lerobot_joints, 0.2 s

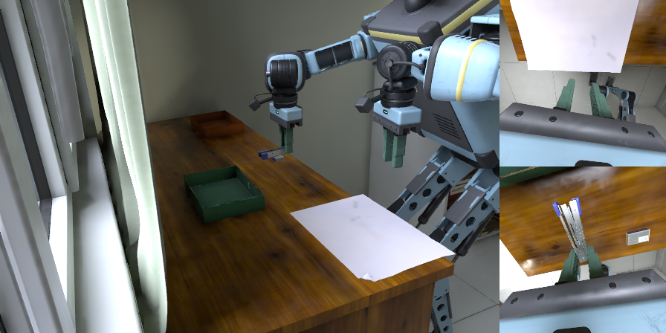R joints 108 8 -76 83 75 -100 64, 519 14 85, 0 0 -100, 14 -99 0, 18. L joints 121 76 -84 134 94 -94 57, 374 322 144, 0 0 -100, -3 -100 0, 28. Torso joints 342. Base. Camera 836 1077 492, -18 -91 -38, -97 22 -6
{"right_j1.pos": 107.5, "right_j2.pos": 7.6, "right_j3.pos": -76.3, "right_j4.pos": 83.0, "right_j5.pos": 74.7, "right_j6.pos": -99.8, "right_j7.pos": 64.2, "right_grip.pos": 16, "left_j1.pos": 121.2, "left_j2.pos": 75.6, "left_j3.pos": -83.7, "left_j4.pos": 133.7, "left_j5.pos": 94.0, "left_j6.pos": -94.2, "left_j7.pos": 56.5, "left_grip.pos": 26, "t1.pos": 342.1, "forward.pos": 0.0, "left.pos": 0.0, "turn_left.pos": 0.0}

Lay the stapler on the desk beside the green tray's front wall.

{"right_j1.pos": 104.3, "right_j2.pos": 4.5, "right_j3.pos": -77.8, "right_j4.pos": 81.6, "right_j5.pos": 71.3, "right_j6.pos": -97.9, "right_j7.pos": 73.0, "right_grip.pos": 9, "left_j1.pos": 121.2, "left_j2.pos": 75.5, "left_j3.pos": -83.7, "left_j4.pos": 133.7, "left_j5.pos": 94.0, "left_j6.pos": -94.2, "left_j7.pos": 56.5, "left_grip.pos": 26, "t1.pos": 342.1, "forward.pos": 0.0, "left.pos": 0.0, "turn_left.pos": 0.0}
